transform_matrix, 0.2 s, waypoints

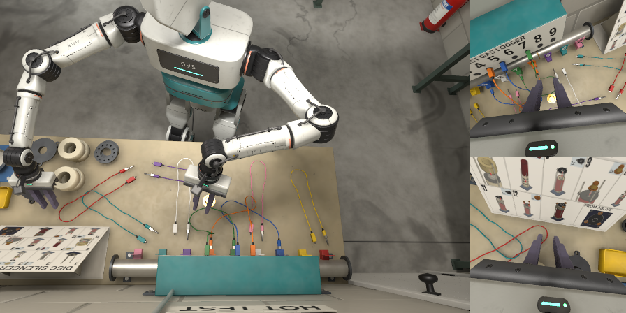R 671 -389 86, 42 12 -90, 28 -96 1, 29. L 546 170 281, 43 -1 -90, -2 -100 0, 29. Base. Camera 672 230 1214, -33 0 -94, -27 96 9
right matrix: 0.863 0.282 0.419 0.671 0.257 -0.959 0.116 -0.389 0.435 0.008 -0.900 0.086; gripper: 0.029
left matrix: 0.904 -0.017 0.428 0.546 -0.016 -1.000 -0.007 0.170 0.428 -0.001 -0.904 0.281; gripper: 0.029
base: 0.000 0.000 0.000

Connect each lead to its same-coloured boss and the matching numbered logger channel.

right matrix: 0.865 0.275 0.420 0.680 0.251 -0.961 0.113 -0.386 0.435 0.008 -0.901 0.057; gripper: 0.022
left matrix: 0.901 -0.029 0.432 0.546 -0.029 -1.000 -0.008 0.171 0.432 -0.005 -0.902 0.281
